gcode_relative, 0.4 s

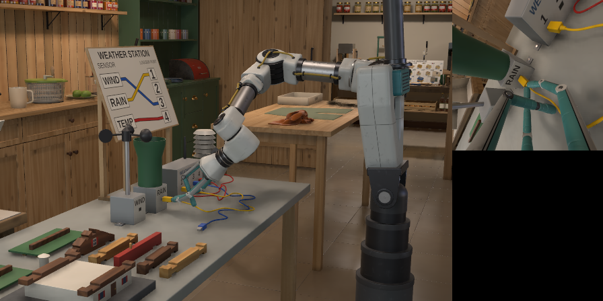R 633 93 808, 76 3 -65, -64 -3 -76, 31, tips 0 53 154, 6 2 199, -6 2 199. Base. Camera -299 1773 1305, 41 -90 -18, -91 -41 1

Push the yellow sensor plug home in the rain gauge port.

G91 G1 X9.7 Y-0.2 Z1.2 A0.2 B0.0 C0.2 S18.9
M100 (index) 13.9 3.2 5.0
M100 (middle) -13.4 3.2 4.9
